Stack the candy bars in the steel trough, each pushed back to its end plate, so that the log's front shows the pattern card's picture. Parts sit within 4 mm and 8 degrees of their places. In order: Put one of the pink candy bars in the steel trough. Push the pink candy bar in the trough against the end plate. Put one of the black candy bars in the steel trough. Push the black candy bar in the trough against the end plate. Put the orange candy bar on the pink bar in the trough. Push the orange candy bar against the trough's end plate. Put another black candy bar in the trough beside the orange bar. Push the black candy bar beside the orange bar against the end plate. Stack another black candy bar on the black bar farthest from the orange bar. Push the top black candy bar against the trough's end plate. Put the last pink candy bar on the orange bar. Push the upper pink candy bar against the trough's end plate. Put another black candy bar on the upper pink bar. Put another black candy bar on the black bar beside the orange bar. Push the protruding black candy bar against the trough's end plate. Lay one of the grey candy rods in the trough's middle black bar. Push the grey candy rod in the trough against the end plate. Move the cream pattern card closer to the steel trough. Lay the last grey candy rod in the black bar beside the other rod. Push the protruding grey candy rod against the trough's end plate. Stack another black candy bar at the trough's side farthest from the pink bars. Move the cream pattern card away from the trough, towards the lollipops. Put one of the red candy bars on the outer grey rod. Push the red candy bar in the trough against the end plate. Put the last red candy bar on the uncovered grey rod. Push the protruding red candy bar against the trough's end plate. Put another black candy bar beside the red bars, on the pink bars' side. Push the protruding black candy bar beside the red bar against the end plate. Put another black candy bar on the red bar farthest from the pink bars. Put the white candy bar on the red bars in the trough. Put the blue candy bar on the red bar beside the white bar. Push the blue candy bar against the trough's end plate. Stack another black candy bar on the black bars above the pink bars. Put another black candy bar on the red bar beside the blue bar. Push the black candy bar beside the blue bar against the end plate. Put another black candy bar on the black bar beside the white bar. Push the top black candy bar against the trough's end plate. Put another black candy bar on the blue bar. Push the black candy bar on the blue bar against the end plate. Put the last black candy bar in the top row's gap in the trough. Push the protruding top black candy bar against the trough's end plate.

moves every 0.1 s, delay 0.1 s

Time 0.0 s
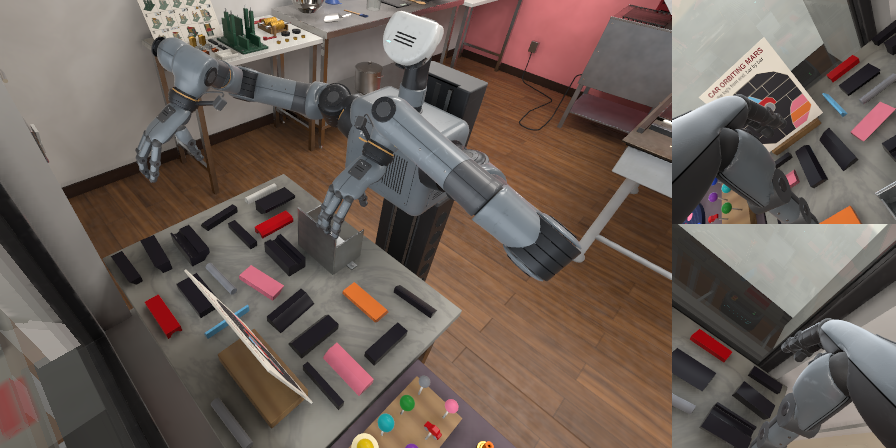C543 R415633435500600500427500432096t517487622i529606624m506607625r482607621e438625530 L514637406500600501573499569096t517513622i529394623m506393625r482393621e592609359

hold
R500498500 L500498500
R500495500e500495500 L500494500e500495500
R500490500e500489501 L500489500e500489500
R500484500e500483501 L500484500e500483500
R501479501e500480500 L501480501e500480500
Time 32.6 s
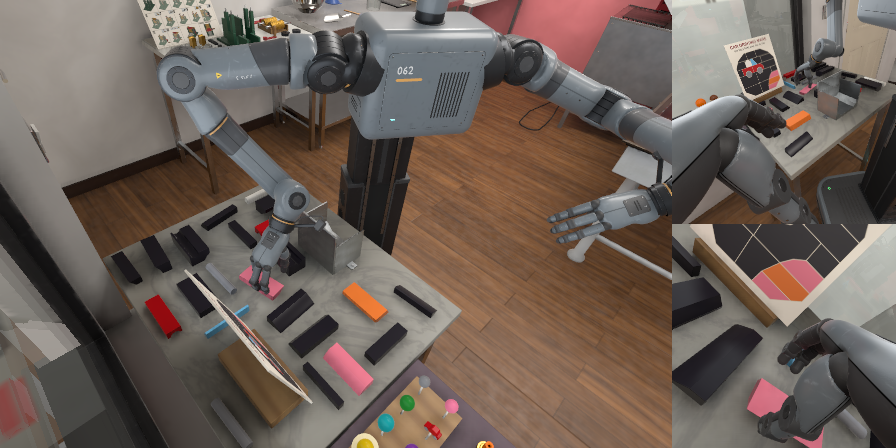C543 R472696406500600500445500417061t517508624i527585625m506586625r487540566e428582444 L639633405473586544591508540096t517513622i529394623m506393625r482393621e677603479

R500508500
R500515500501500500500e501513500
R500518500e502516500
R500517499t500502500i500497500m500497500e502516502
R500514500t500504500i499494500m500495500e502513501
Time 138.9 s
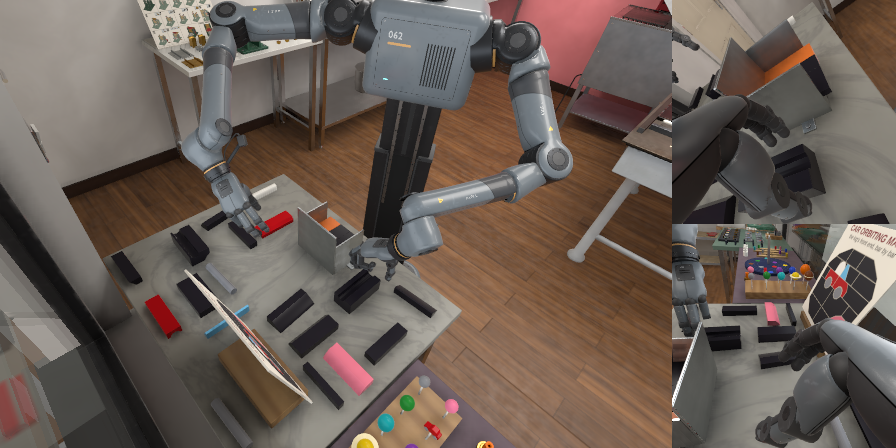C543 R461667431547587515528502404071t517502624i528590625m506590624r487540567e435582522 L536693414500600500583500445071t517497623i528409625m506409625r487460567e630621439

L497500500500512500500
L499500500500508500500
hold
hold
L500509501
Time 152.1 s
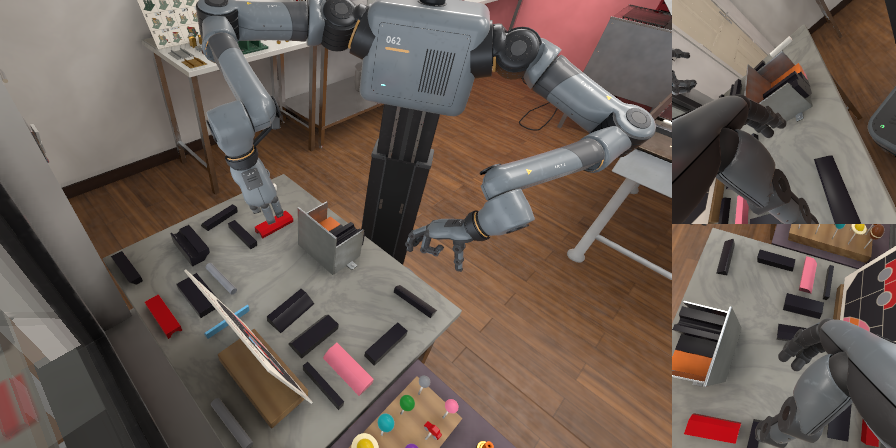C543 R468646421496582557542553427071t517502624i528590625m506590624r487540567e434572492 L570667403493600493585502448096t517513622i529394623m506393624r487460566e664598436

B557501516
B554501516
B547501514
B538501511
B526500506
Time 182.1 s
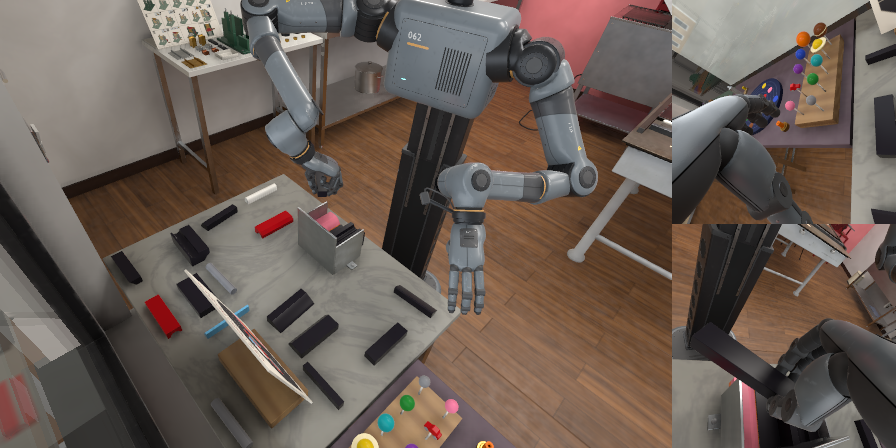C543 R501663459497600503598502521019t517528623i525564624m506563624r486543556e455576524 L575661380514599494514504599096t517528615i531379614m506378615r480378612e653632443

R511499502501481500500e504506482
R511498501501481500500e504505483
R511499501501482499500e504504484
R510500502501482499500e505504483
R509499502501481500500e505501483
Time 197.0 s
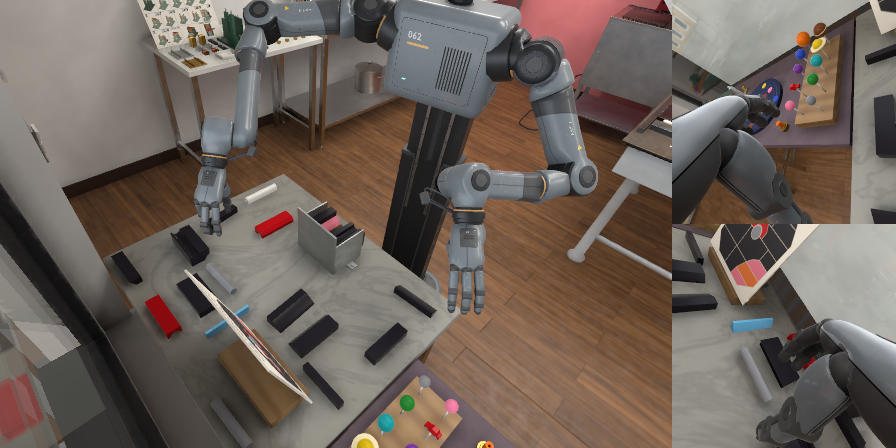C543 R434674433503600499480500402071t516503624i528590625m506590624r487540566e455582535 L575661380514599494514504599096t517528615i531379614m506378615r480378612e653632443

R472519493500519501500
R475520494500519502500
R479521497501519501500
R482521501501519501500
R485521503500518502500
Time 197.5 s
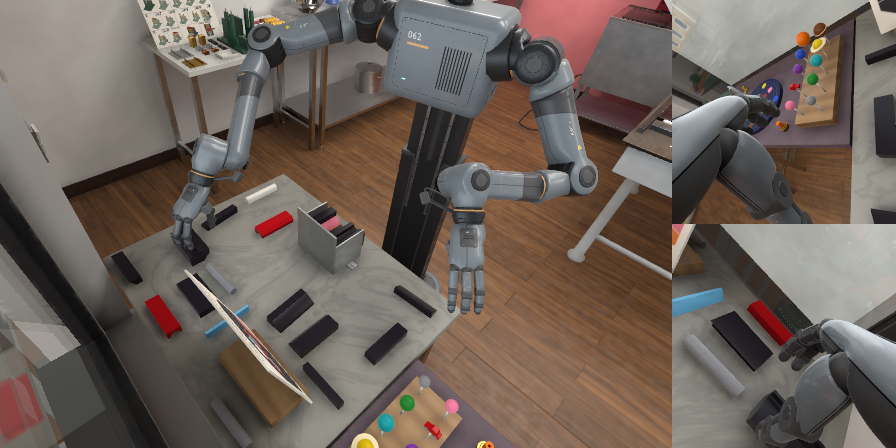C543 R420684430502600499446501416071t516503624i528590625m506590624r487540566e458595528 L575661380514599494514504599096t517528615i531379614m506378615r480378612e653632443

R489519504500516501500
R492516504500514501500
R494513504500511501500
R497507503500506501500
R500502501500502500500
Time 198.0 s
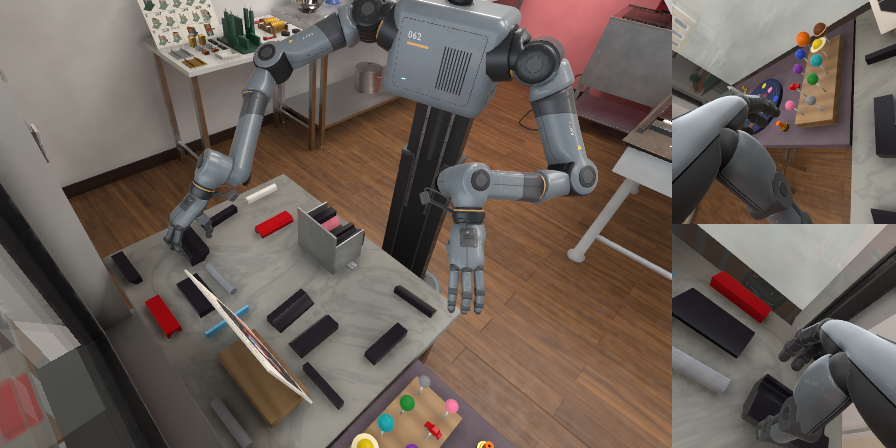C543 R415693432500600499426500432071t516503624i528590625m506590624r487540566e462606525 L575661380514599494514504599096t517528615i531379614m506378615r480378612e653632443

hold
hold
R500508501501500500500
R500517501
R500520501501499500500
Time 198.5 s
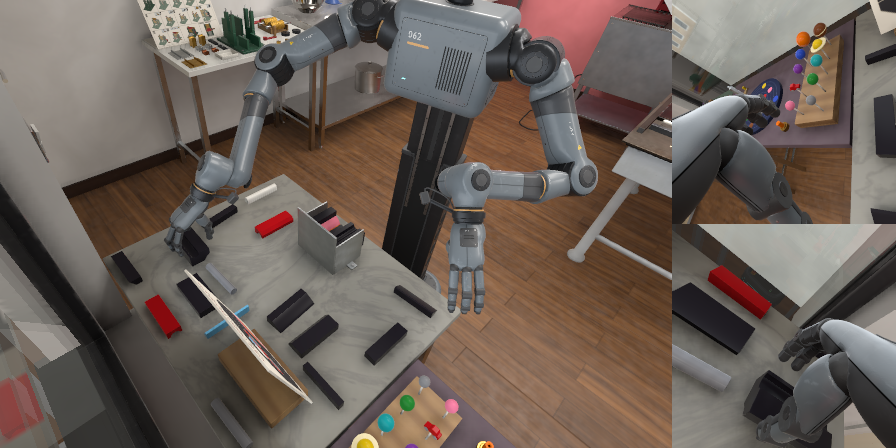C543 R415696432500600500426500433071t516503624i528590625m506590624r487540566e463607524 L575661381514599494514504599096t517528615i531379614m506378615r480378612e653632443

R500519500t500503500i500497500m500497500e506508491
R501516500t500505500i499494500m500495500e505506492
R501511500m500495500
Rt500504500i499494500m500495500
R500501500t500504500i499495500m500495500
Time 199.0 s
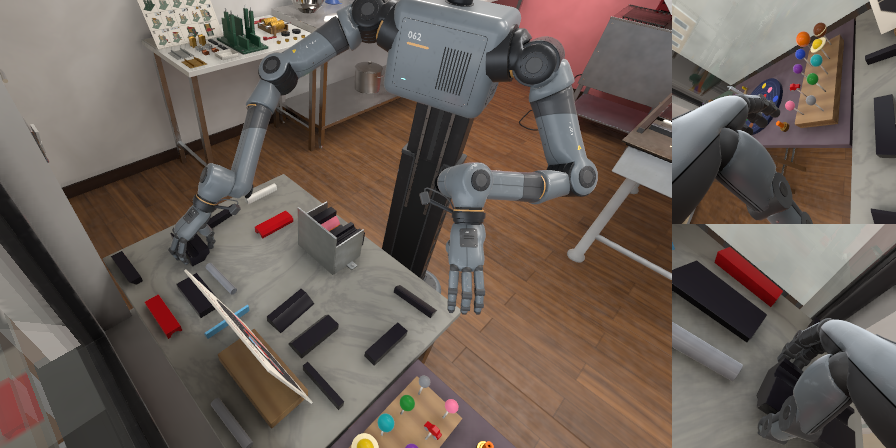C543 R415704433500600501426501432061t517507624i527585625m506586624r487540566e466611520 L575661380514599494514504599096t517528615i531379614m506378615r480378612e653632443

R500500500t500504500i500495500m500495500
Rt500504500i500500501m500495500
Rt500501500i500499500m500499500
Rt501512499i500494499m500495499r500500499
Rt502524497i499488498m500490498r500500497
Rt502531494i499485498m500486496
Rm500486497r500500497
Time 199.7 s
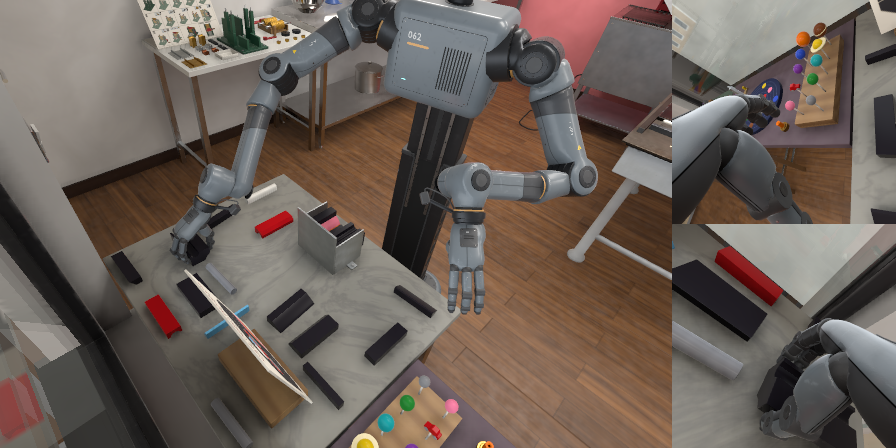C543 R415705433500600501426501432053t517511623i527581624m506581624r487540565e466612520 L575661380514599494514504599096t517528615i531379614m506378615r480378612e653632443

Rt503531494i499483498m500484497r500500497
Rr500500497
Rm500484496r500500497
R500498500
R500489499499500501500r500501497
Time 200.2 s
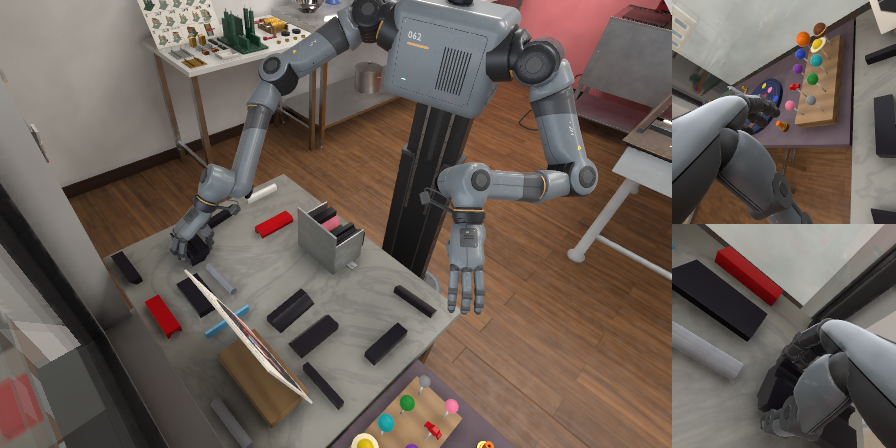C543 R415705433500600501426501432052t516512624i527580625m506581624r487540560e466612520 L575661380514599494514504599096t517528615i531379614m506378615r480378612e653632443

R501480498
R509476496500495500500
R520476493500489500500r500501498
R531472489499485501500
R538469486499482501500
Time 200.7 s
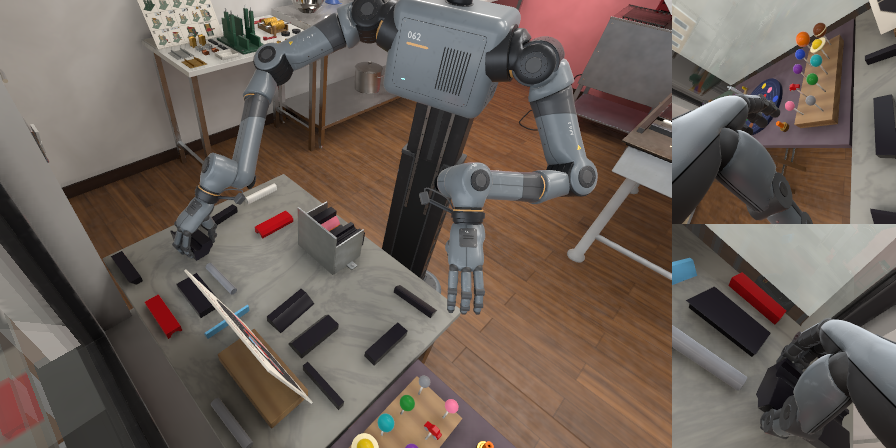C543 R421694430500600499434499425052t516512624i527580625m506581625r487542557e462607525 L575661380515599494514504599096t517528615i531379614m506378615r480378612e653632443

R542468485500481501500e491478506
R544469486500482501500e492479503
R545469486499483502500e493480503
R546470488499483502500e494482501
R546470490500483502500
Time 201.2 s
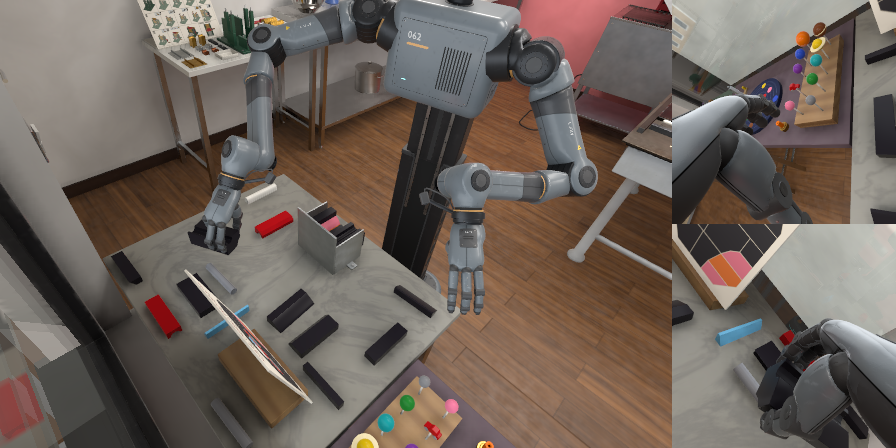C543 R444678422497600497463496407052t516512624i527580625m506581625r487542556e458596529 L575661380515599494514504599096t517528615i531379614m506378615r480378612e653632443

R547470492500484501500
R549472495500484501500
R549474498500483502500
R550476502500482502500
R551478506500482502500
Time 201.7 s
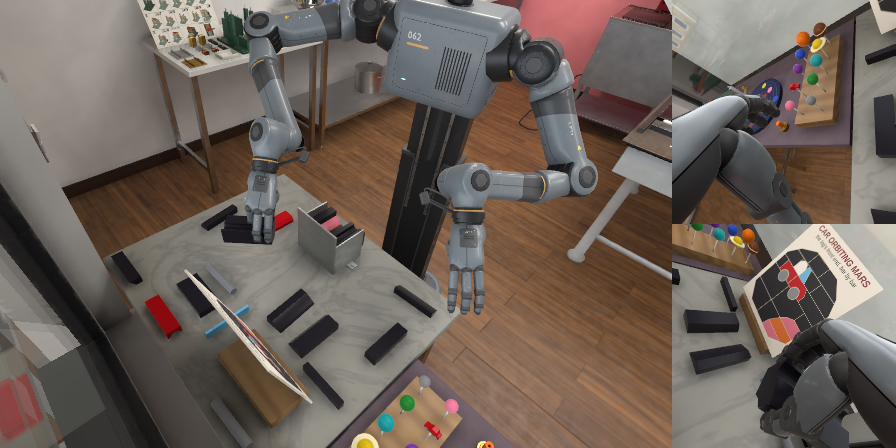C543 R471663419496600495495495400052t516512624i527580625m506581625r487542556e456588529 L575661380515599494514504599096t517528615i531379614m506378615r480378612e653632443

R551482511500482502500
R550485516500482501500e499488499
R549491522501482501500
R547495527501482501500
R543501533502483500500
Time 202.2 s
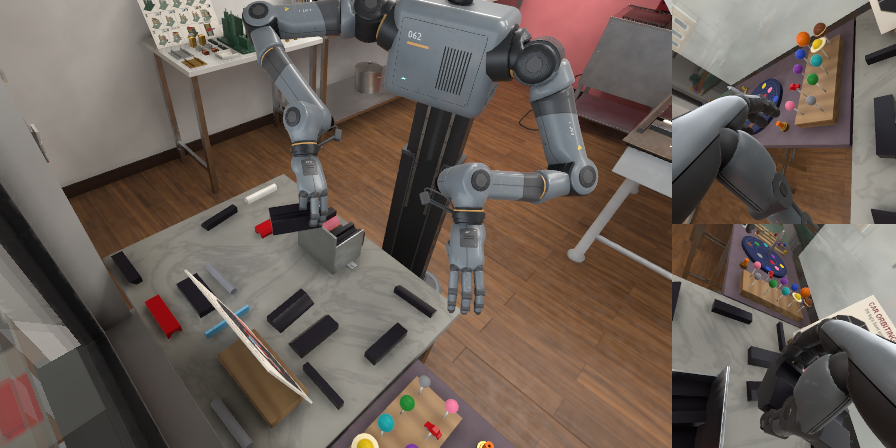C543 R498655427495600494529496404052t516512624i527580625m506581625r487542556e455583530 L575661380514599494514504599096t517528615i531379614m506378615r480378612e653632443

R539506537502484499500
R534512540502485499500
R529517542502486500500
R524522543502487499500e501502514
R518526543502488499500
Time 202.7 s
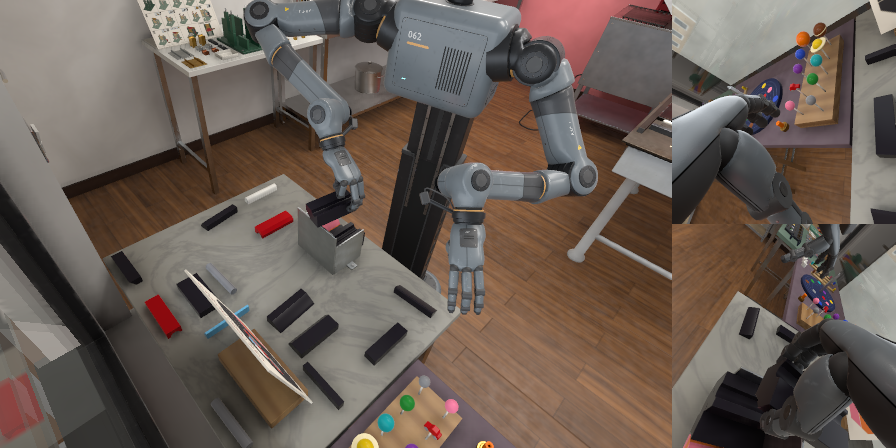C543 R518662449498600496556498417052t516512624i527580625m506581625r487542556e455583537 L575661380514599494514504599096t517528615i531379614m506378615r480378612e653632443

R512529539502490499500
R505531533502492499500
R498531521501494499500
R493526510501497500500
R495515503
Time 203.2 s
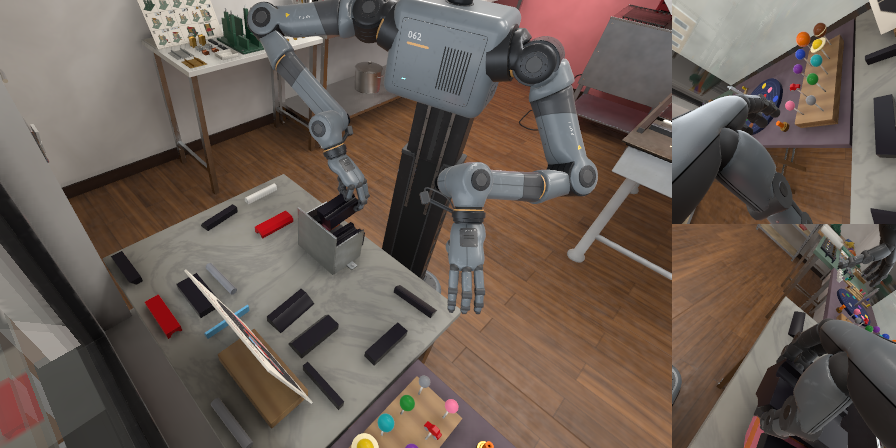C543 R521678466500600499568499427052t516512624i527580625m506581625r487542556e456586544 L575661381514599494514504599096t517528615i531379614m506378615r480378612e653632443

R499504500500499500500
hold
hold
hold
hold
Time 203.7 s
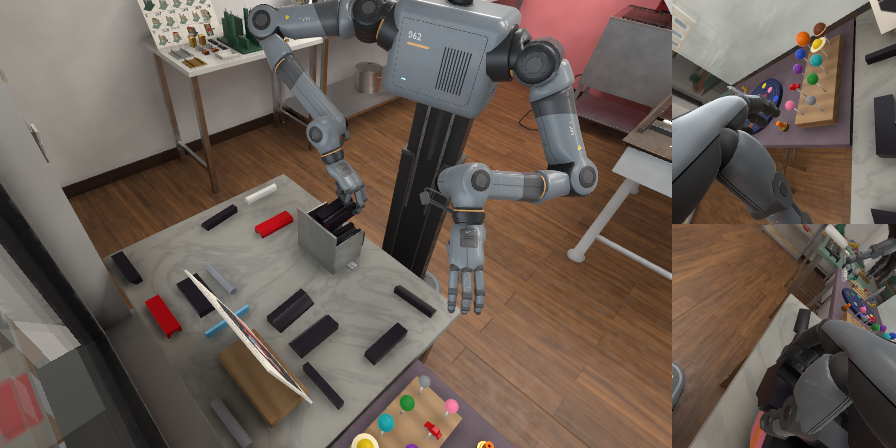C543 R520681466500600500569500428052t516512624i527580625m506581625r487542556e456588543 L575661380514599494514504599096t517528615i531379614m506378615r480378612e653632443

R501500500498501503500
R502502499496501505500
R504504499495500506500
R504507499494500506500
R504511498
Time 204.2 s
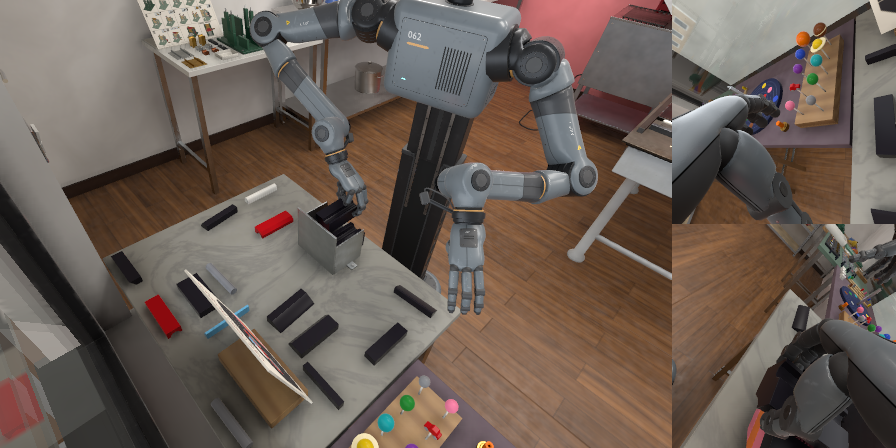C543 R521683466494600494568500427052t516512624i527580625m506581625r487542556e457592546 L575661380514599494514504599096t517528615i531379614m506378615r480378612e653632443

R502514498
R501514498
R500513499
R500510500
R501507501
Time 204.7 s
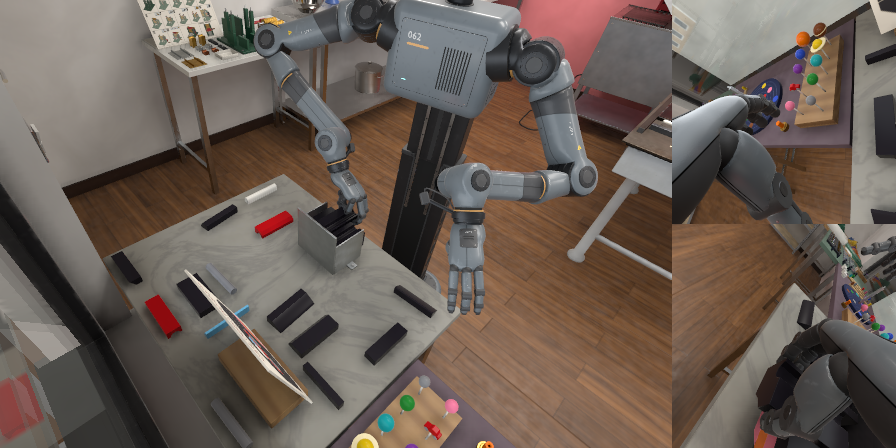C543 R522691465492599493568500427052t516512624i527580625m506581625r487542556e459600546 L575661380514599494514504599096t517528615i531379614m506378615r480378612e653632443

R501503500499501501500
R500500500
hold
hold
R500500501500500500500t502524496i499488499m500488497r500501500
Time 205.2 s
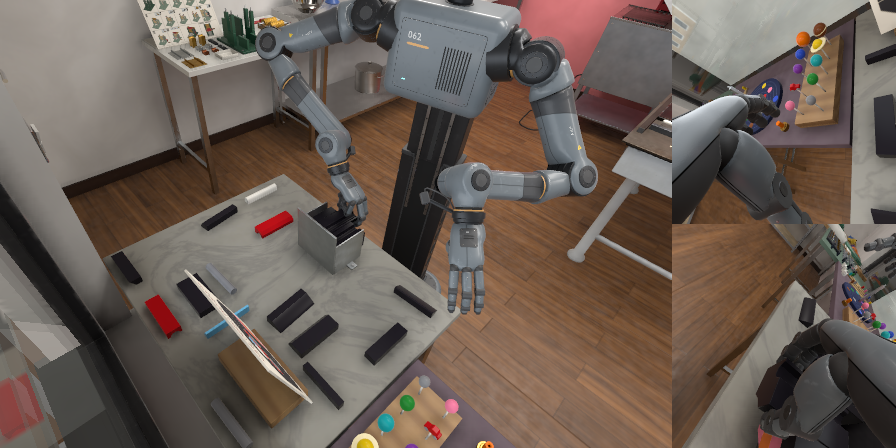C543 R522692465491599492568500426052t516512624i527580625m506581625r487542556e460602546 L575661380514599494514504599096t517528615i531379614m506378615r480378612e653632443

Rt501508500i500496500m500496500r500501500
Rt500499500i500501500m500501500r500499500
Rt500499500i500501500m500501500r500499500
R500500500t500499500i500502500m500502500
Rt500498500i500502500m500502500
Rt500495500i501506500m500505500r500500502
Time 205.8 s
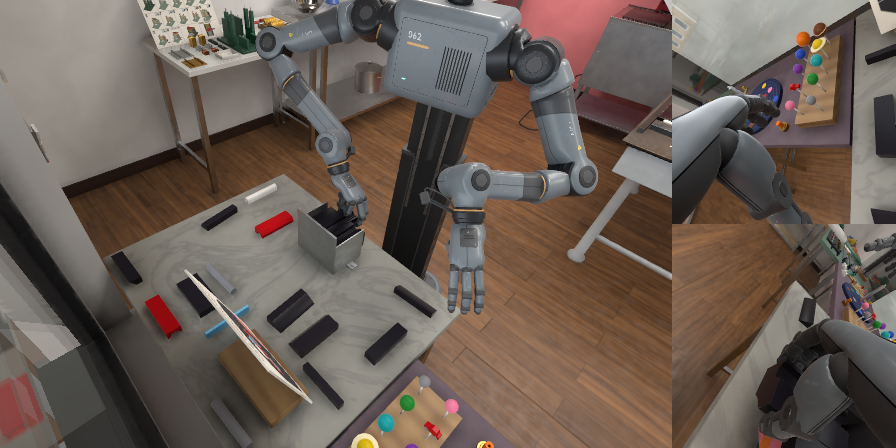C543 R522692465492599492568500426057t516509624i527582625m506583625r487542556e460602546 L575661380514599494514504599096t517528615i531379614m506378615r480378612e653632443

Ri500505500r500499505
Rt500498500i500503500r500498506
Rt501501500r500498506
Rr500500505
Rr500500504
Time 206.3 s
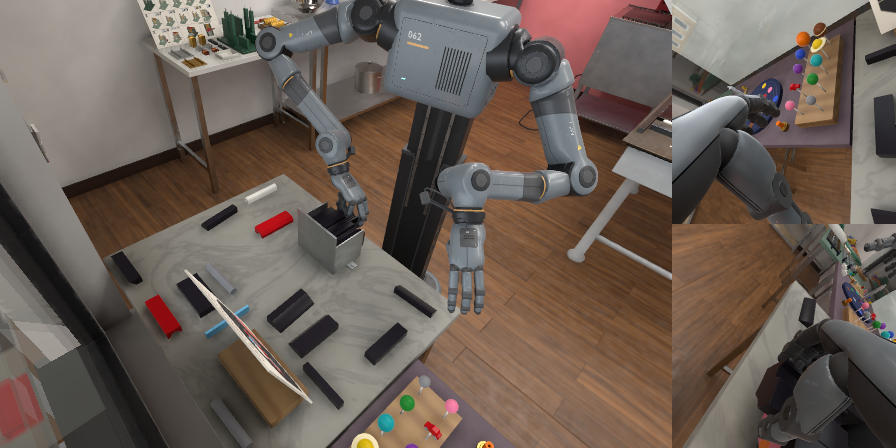C543 R522692465491599492568500426066t516505624i527587625m506587625r487540562e460602546 L575661380514599494514504599096t517528615i531379614m506378615r480378612e653632443

hold
hold
R502500501
R508500507498499502500
R515500514497499504500
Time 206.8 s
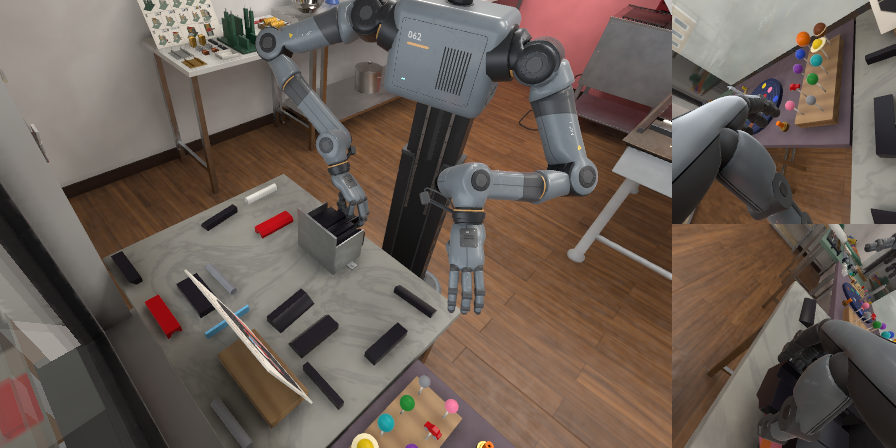C543 R523692465491599492568500427065t517506624i527587625m506587625r487540566e460602547 L575661380514599494514504599096t517528615i531379614m506378615r480378612e653632443

R518500518496500505500
R516500517495501505500
R510501513
R503503510498500502500
R496505510
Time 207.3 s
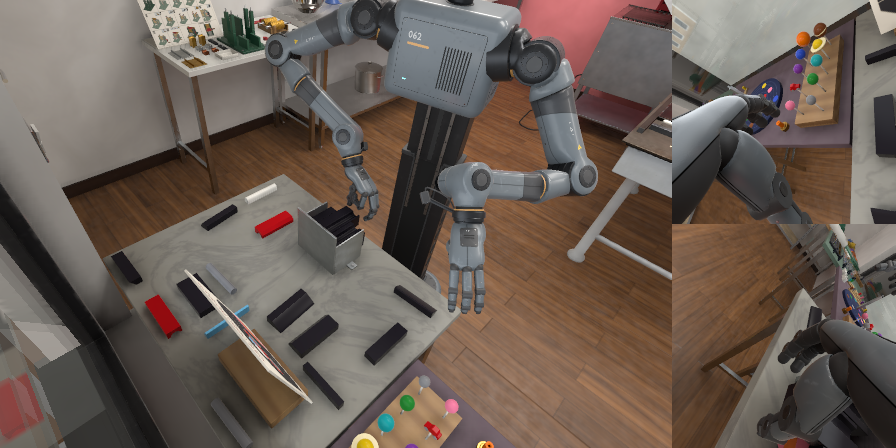C543 R530692473484598485568500426065t517506624i527587625m506587625r487540566e465608556 L575661381514599494514504599096t517528615i531379614m506378615r480378612e653632443

R491507512
R489508512
R489507511
R491504506
R492502500
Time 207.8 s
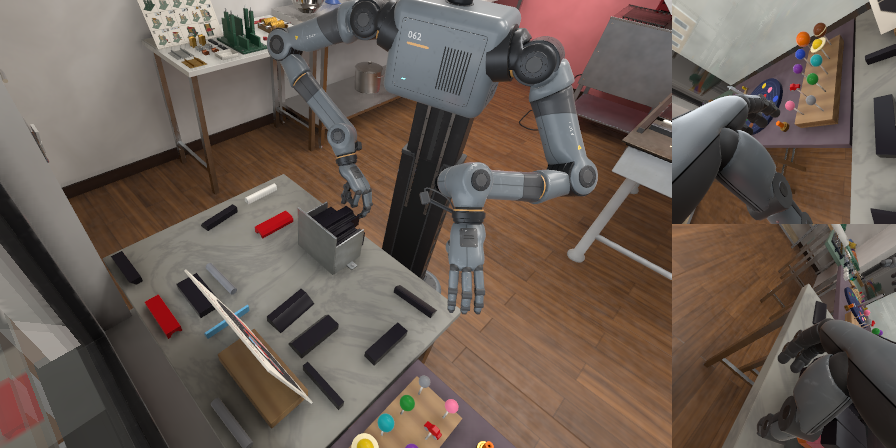C543 R525696479483597484568500427065t517506624i527587625m506587625r487540566e466606562 L575661381514599494514504599096t517528615i531379614m506378615r480378612e653632443

R490501492
R487500487
R485500485
R484500485
R486500488
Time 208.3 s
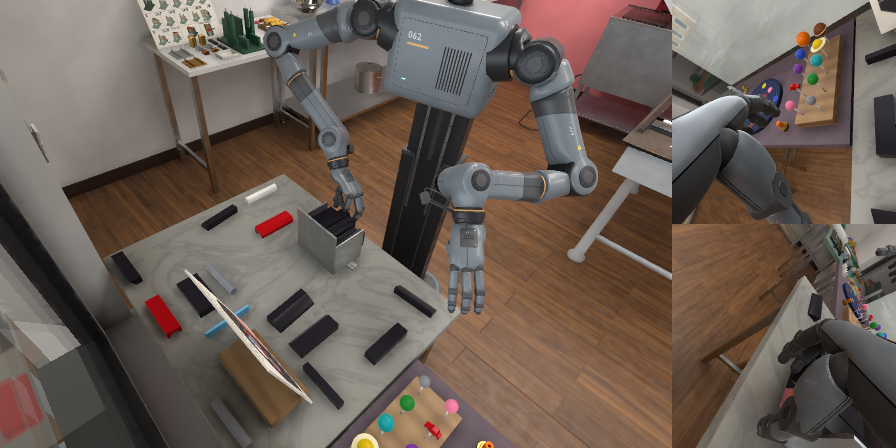C543 R518696474483597485568500427065t517506624i527587625m506587625r487540566e464604559 L575661380514599494514504599096t517528615i531379614m506378615r480378612e653632443

R490499491m500499500
hold
Rm500499499
R505497505e499497500
R509492509e499494504
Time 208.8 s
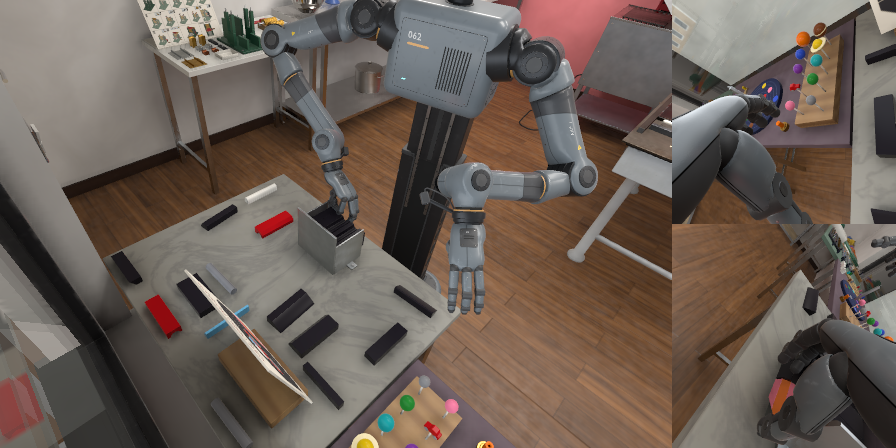C543 R515696471483597485568500427064t517506624i527587625m506586624r487540566e463602556 L575661380514599494514504599096t517528615i531379614m506378615r480378612e653632443

R509485508m500501500e499492506
R507481506
R503487503
R501496501
hold
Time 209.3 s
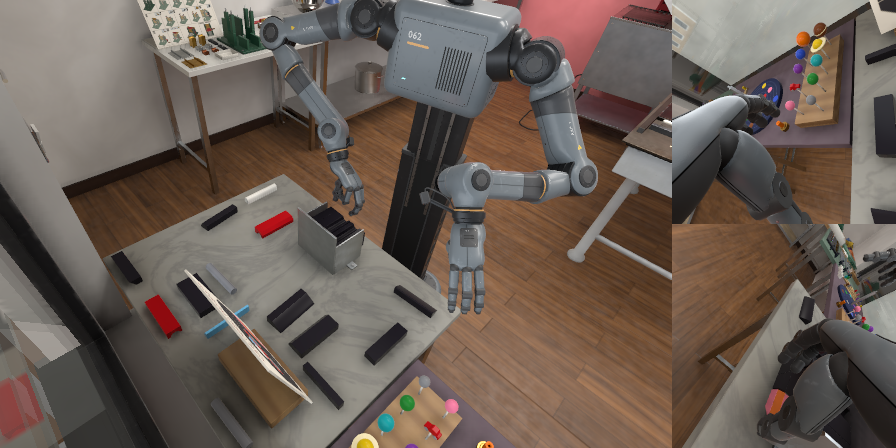C543 R518689474483597484568500426064t517506624i527587625m506587624r487540566e462598559 L575661381514599494514504599096t517528615i531379614m506378615r480378612e653632443

hold
R498491492501504499500t500505500i500495500m500495501 L509500493500499501500t500501499m500499500r500500499
R496482482501508499500t500511500i499490500m500489501 L520501486500497501500
R493476475501511499500t500511500i499489500m500488500 L527503481500495501500
R489472469501513498500t500511500i499489500m500488500 L532505478500493502500
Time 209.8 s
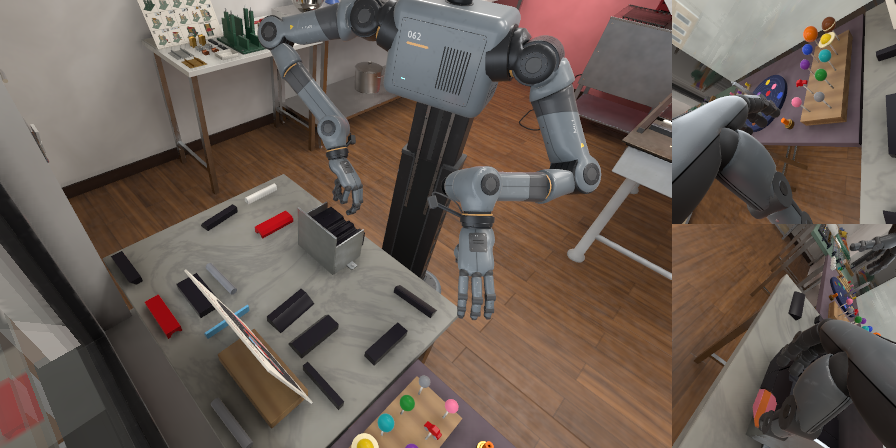C543 R517684469483598487562500421051t517513624i527581625m506580625r487540566e461597557 L581661377514599495511504599096t517529614i531379614m506377615r480378611e656631444

R483470464501515498500t500510500m500494500 L536507474500491503500
R478470461501517498500i499494500m500495500 L539507470500489503500e512494503
R474474460501518498500t500503500i500495500m500496500 L540506468500487503500e508494500
R470478459501518497500t500499500i500498500m500498500 L539506467500485503500e503496499
R466483460501518497500t500506499i500496499m500495499r500500499 L536506468499485504500e500498498
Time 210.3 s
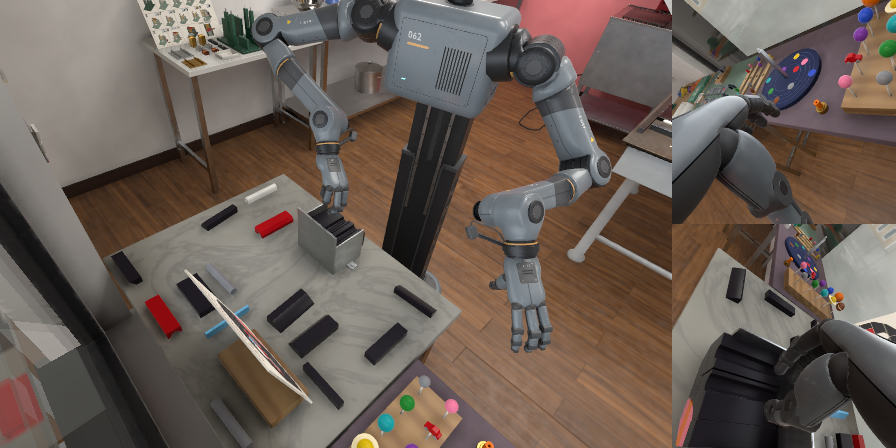C543 R505669449485599494534500406029t517524624i526570625m506569625r487540566e458594547 L601665361509600498490503599096t517529614i531379614m506377615r480378611e662629446

R464487461500518498500t500502500i500499500m500499500r500500501 L532505471499487504500
R461492462500518498500 L527504477499489502500
R459497463500518498500 L522504483499491502500
R457502465500518498500m500501500e502506478 L513503491499495501500
R457507467499518497500e503507478
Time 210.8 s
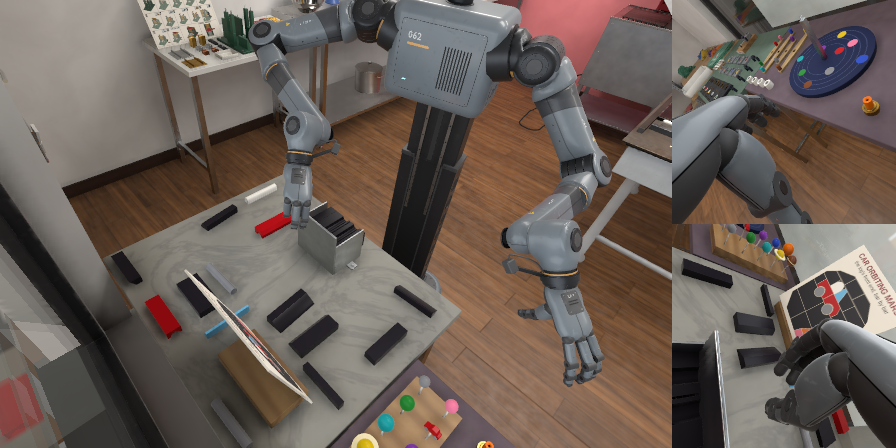C543 R484665428489599501500501400026t517525624i525568625m506568625r487540567e457595535 L616668348503600498469503595096t517529614i531379614m506377615r480378611e661628445

R456512469499519498500 L500500500
R456517471499519498500
R458522474499519498500
R460527478498519498500
R463531483498518498500
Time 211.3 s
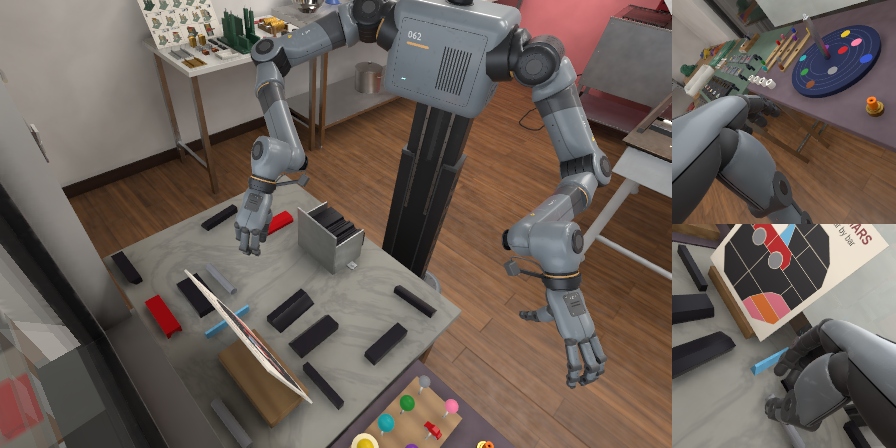C543 R461673411495600503464501407026t517525624i525568625m506568625r487540567e461602521 L617668348504600498468503595096t517529614i531379614m506377615r480378611e661628445

R466534487498518499500
R471535491498517499500
R477534495498516499500e517516482
R483530499498514499500
R488524501499510500500
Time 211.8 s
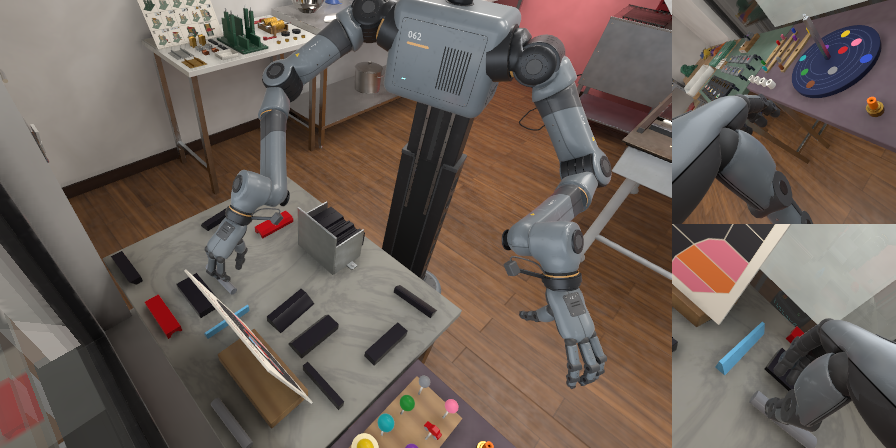C543 R445691405500600500436501423026t517525624i525568625m506568625r487540567e470612510 L617668347504600498468503595096t517529614i531379614m506377615r480378611e661628445

R494515502499506500500
hold
R500500501500500501500
hold
R500502500
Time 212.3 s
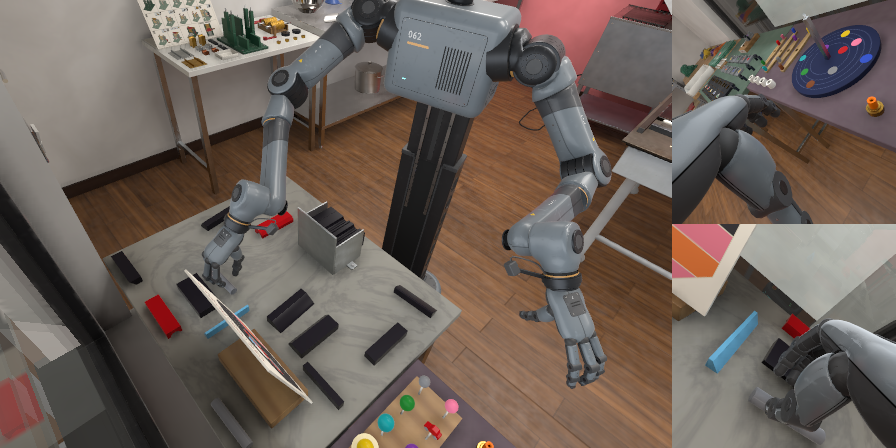C543 R442696406500600499430500428026t517525624i525568625m506568625r487540567e474616507 L617668348504600498468503595096t517529614i531379614m506377615r480378611e661628445

R500509500
R500516501501499501500
R501519501
R500519501t500503500i500496500m500497500
R500516500t500506500i499494500m500495500
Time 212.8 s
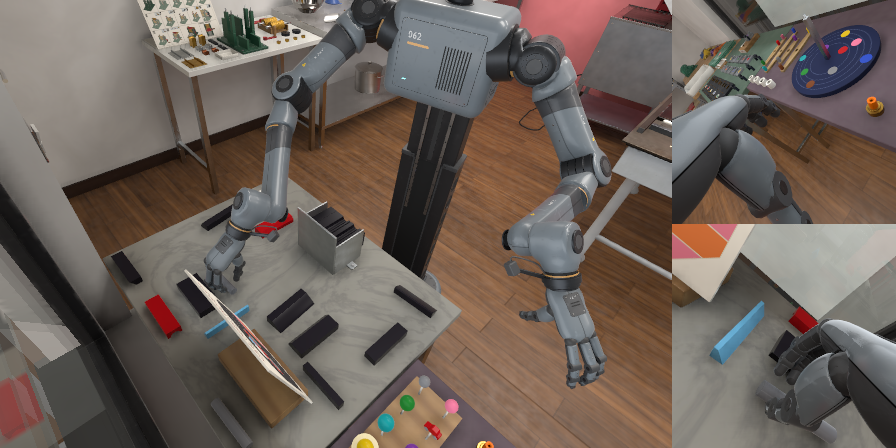C543 R443703406500600500431500428026t517525624i525568625m506568625r487540567e477618505 L617668348504600498468503595096t517529614i531379614m506377615r480378611e661628445

R500511500i499494500m500495500
R500505500t500505500i499494500m500495500
Rt500500499i500499500m500495500
Rt500507498i500496499m500497499r500500499
Rt502518494i499490496m500493496r500500497
Rt503529490i499486495m500489494
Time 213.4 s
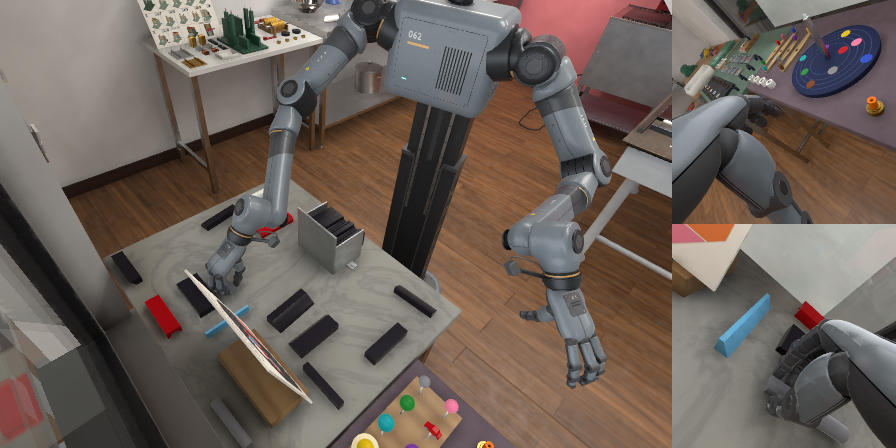C543 R442707406499600500431500428017t517529624i525563625m506562625r487540567e480620502 L617668348504600498468503595096t517529614i531379614m506377615r480378611e661628445

Rt504531488i499485494m500487494r500500497
Rt504530488r500500497
Rr500500497
Rr500500497
Rr500500497
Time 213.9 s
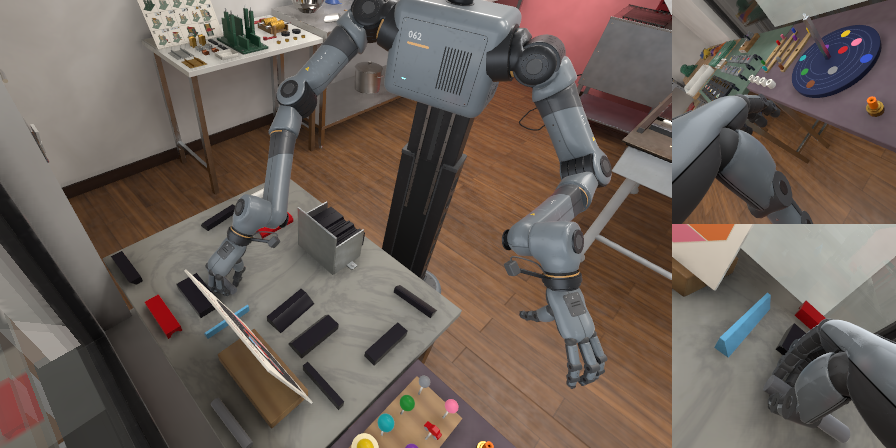C543 R443707406500600500431500428014t517531623i525562625m506562624r487540562e480620502 L617668348504600498468503595096t517529614i531379614m506377615r480378611e661628445

R500499500
R500491500i499484494r500501497
R500483500500499500500
R503482500500496500500
R507484501500491500500r500501499
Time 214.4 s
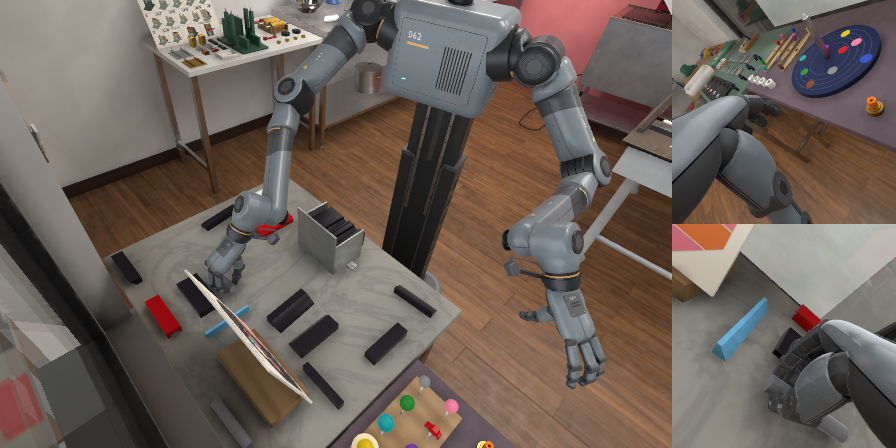C543 R443704406499600500431500427014t517531623i525562625m506562624r487541558e477619504 L617668347504600498468503595096t517529614i531379614m506377615r480378611e661628445

R514490501500486500500
R520495501500482500500e488491510
R526498501500481500500r500501499
R530498501500481500500
R535499501500481500500
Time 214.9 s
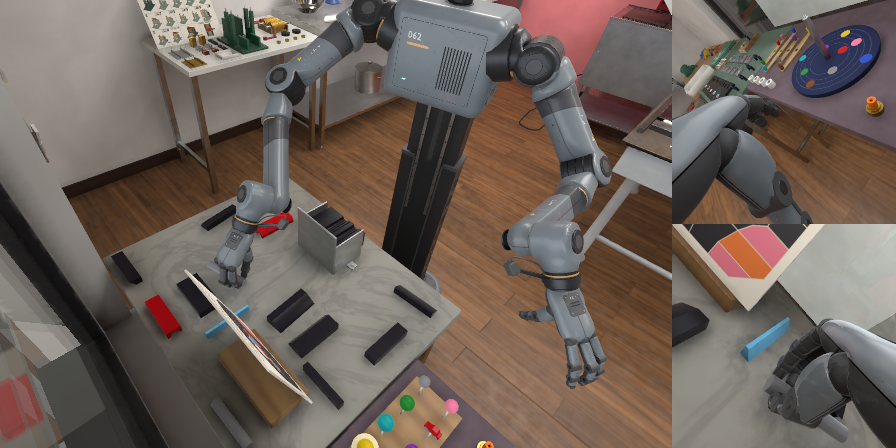C543 R451699406499600500453500412014t517531623i525562625m506562624r487542557e471615510 L617668348504600498468503595096t517529614i531379614m506377615r480378611e661628445

R537498500500482500500
R540497499500481500500
R542495498501481499500
R544494497501481499500e496489492
R544494497500481500500e497489490
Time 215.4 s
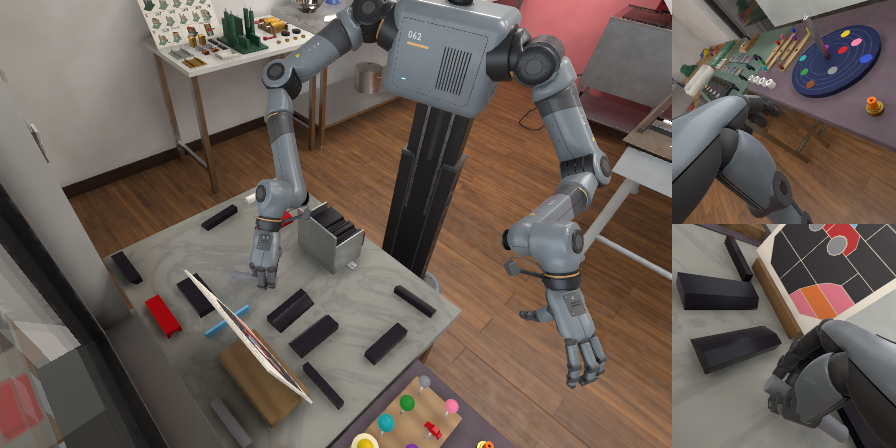C543 R473698406499600500488500401014t517531623i525562625m506562624r486543556e469612511 L617668348504600498468503595096t517529614i531379614m506377615r480378611e661628445

R542495499500482500500e499491491
R539496500500484500500e500491491
R534498502500486500500e501494491
R526499502500489499500
R515500502500494499500
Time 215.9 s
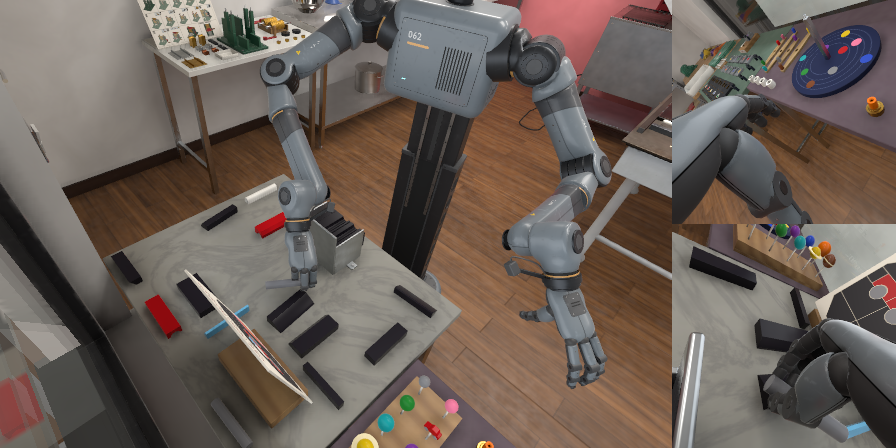C543 R495695406499600500520500402014t517531623i525562625m506562624r486543556e468607506 L617668347504600498468503595096t517529614i531379614m506377615r480378611e661628445

R505500501
hold
hold
B500500499
B500500492
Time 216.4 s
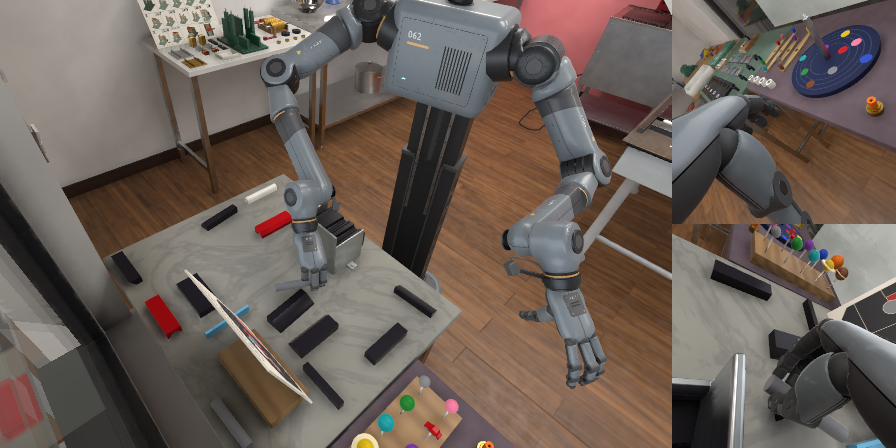C543 R499696406500600500525500403014t517531623i525562625m506562624r486543556e469607506 L617668348504600498468503595096t517529614i531379614m506377615r480378611e661628445

B500500479
R498500501 B500500463
L497499501 B500500450
B500500440
B500500433
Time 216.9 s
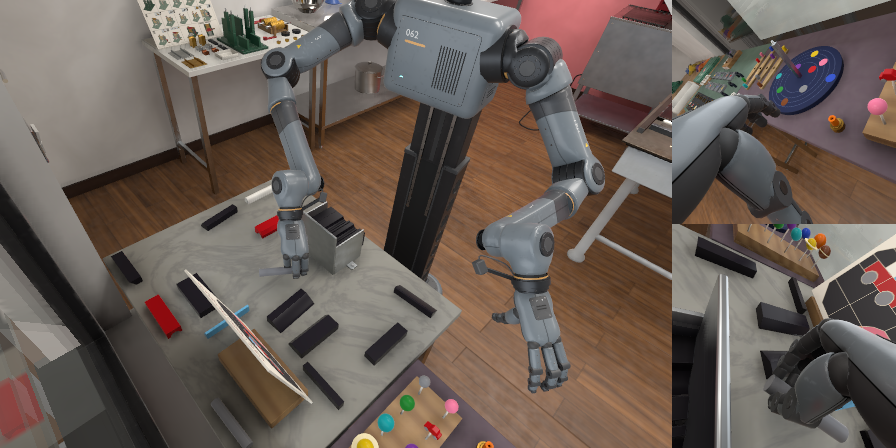C543 R485696417500600500514500401014t517531623i525562625m506562624r486543556e467607517 L595668345503600498480503598096t517529614i531379614m506377615r480378611e653628438

R499499501 L499499500 B500500428
R500499501 B500500428
B500500430
B500500435
B500500444
